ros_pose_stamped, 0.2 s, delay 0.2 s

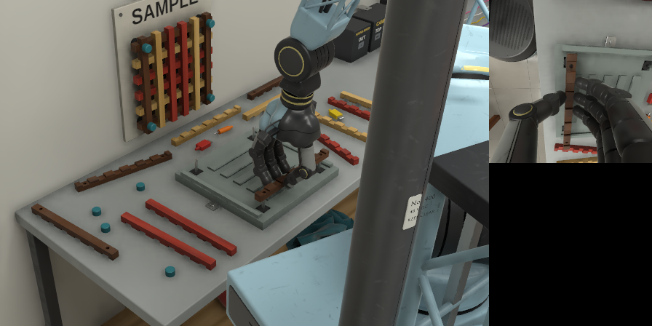R 544 -83 914, 11 3 -99, 93 35 11, 11, tips 0 -19 175, 30 15 178, 0 15 178, -30 15 178. Camera -377 513 1676, 73 -40 -56, -47 -88 2
pose: {position: {x: 0.5441, y: -0.0826, z: 0.9142}, orientation: {x: 0.568, y: 0.821, z: 0.044, w: 0.034}}
gripper: {position: 0.0112}
thumb: {thumb_x: 0.0000, thumb_y: -0.0193, thumb_z: 0.1754}
index: {index_x: 0.0303, index_y: 0.0155, index_z: 0.1781}
middle: {middle_x: 0.0000, middle_y: 0.0151, middle_z: 0.1783}
ring: {ring_x: -0.0303, ring_y: 0.0152, ring_z: 0.1782}

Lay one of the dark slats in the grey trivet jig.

pose: {position: {x: 0.5440, y: -0.0815, z: 0.9028}, orientation: {x: 0.567, y: 0.822, z: 0.044, w: 0.035}}
gripper: {position: 0.0000}
thumb: {thumb_x: 0.0000, thumb_y: -0.0107, thumb_z: 0.1724}
index: {index_x: 0.0303, index_y: 0.0115, index_z: 0.1766}
middle: {middle_x: 0.0000, middle_y: 0.0091, middle_z: 0.1763}
ring: {ring_x: -0.0303, ring_y: 0.0114, ring_z: 0.1767}
